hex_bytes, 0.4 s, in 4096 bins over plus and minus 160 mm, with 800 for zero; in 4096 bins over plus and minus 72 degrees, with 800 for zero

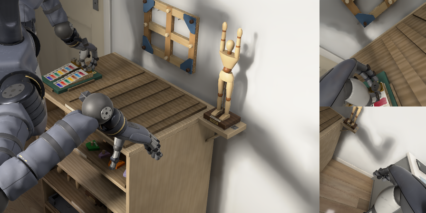R -40 852 1114, 0 100 0, 84 0 55, 96, tips 15 -12 123, 21 106 124, 4 106 125, -13 107 122, -28 104 102. L -256 1033 1962, 0 100 0, -67 0 -74, 18, tips 15 -29 124, 24 -64 125, 6 -60 125, -10 -40 66, -21 -39 59. Base. Camera 1109, 2 53 85, 100 -4 0

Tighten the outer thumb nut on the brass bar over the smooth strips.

8008008008008008000008008008008008008008008008008008008008008008008047FE8057F680398FFFF8146E37A77EC89F7D27F48397CC8017FF7DA80A8007D9800800800
